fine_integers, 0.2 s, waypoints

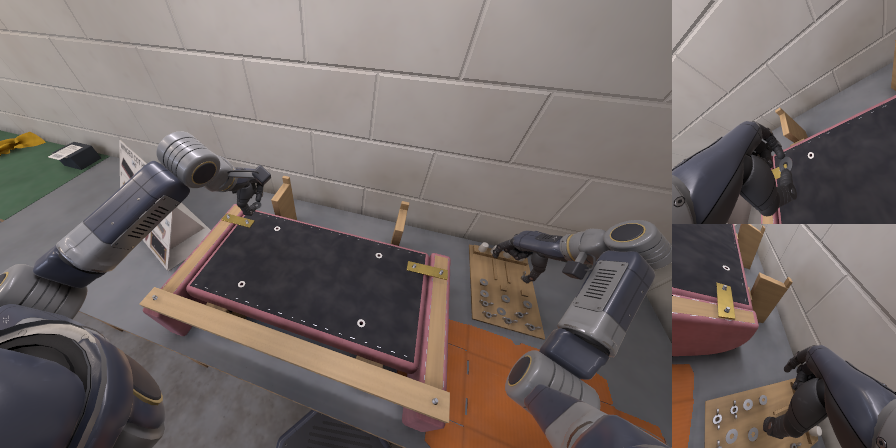R 533 -382 181, 0 1 -100, 77 64 0, 49, tips 15 2 124, 15 90 125, 6 43 74, -10 40 66, -22 39 59. L 524 279 304, 0 0 -100, -100 0 0, 8, tips 17 -30 107, 18 -62 108, 6 -44 65, -10 -43 58, -22 -41 53. Base. Camera 112 12 740, 66 10 -75, 16 -99 0
53262,-38232,18086,-13301,-28394,-57,4912,1505,247,12412,1499,8974,12536,639,4344,7393,-998,4007,6601,-2159,3904,5940,52395,27925,30353,22205,-22197,-31,806,1707,-3004,10716,1777,-6173,10846,649,-4447,6459,-992,-4255,5752,-2159,-4073,5256,0,0,0

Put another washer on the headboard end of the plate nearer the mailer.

53305,-38299,15479,-13310,-28413,-56,4391,1503,689,11864,1499,8559,11796,661,4370,7344,-990,4025,6596,-2111,3910,5896,52405,27942,30345,22205,-22197,-29,0,1660,-3234,10578,1881,-5599,10589,651,-4449,6451,-1005,-4238,5729,-2121,-4073,5253,-1,2,0
